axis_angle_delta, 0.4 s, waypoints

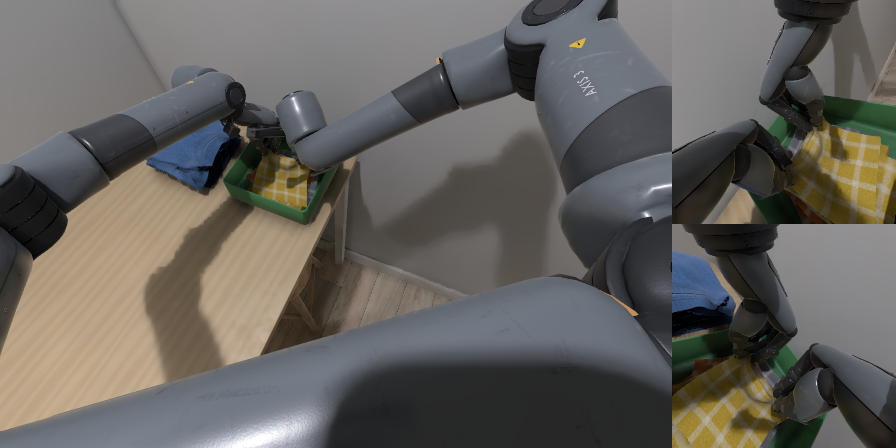R 599 -60 88, -8 8 -99, 97 -24 -10, 0, tips 16 38 124, 24 51 125, 6 51 124, -13 48 121. L 646 12 82, -11 8 -99, -44 89 12, 0, tips 17 -40 124, 24 -57 124, 6 -54 126, -13 -49 121. Base. Camera 111 -17 667, 44 -12 -89, -26 -96 0

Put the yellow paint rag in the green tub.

right position: 0.4 -0.4 -1.5; rotation: -0.61 -0.79 0.00 4.4; thumb: 0.5 3.0 -1.3; index: -0.2 -1.9 -0.8; middle: 0.0 -0.8 -0.4; ring: 0.0 0.0 0.0
left position: 0.5 -0.3 -1.4; rotation: -0.62 -0.78 0.02 4.8; thumb: 0.4 -2.8 -1.3; index: -0.1 1.3 -0.5; middle: 0.0 1.2 -0.5; ring: 0.0 0.0 0.0
base: 0.0 0.0 0.0
